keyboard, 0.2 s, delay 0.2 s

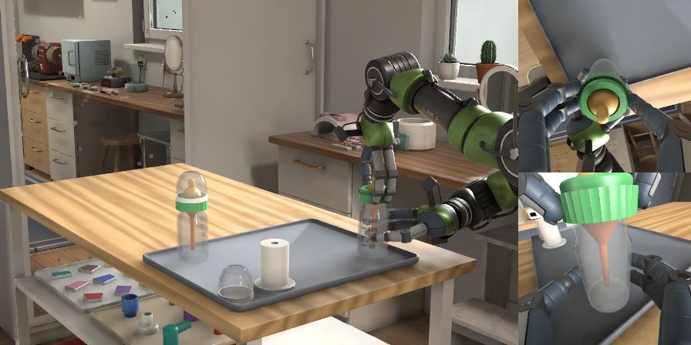R 221 448 1464, -98 17 -5, -6 0 100, 51, tips 0 -33 145, 12 35 146, -12 35 146. L 216 370 1467, 0 100 0, -22 0 97, 52, tips 0 34 145, 12 -35 146, -12 -34 146. Base. Camera 497, 0 22 98, 100 0 0

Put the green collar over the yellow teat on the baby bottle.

R> x15 L> e20 x15
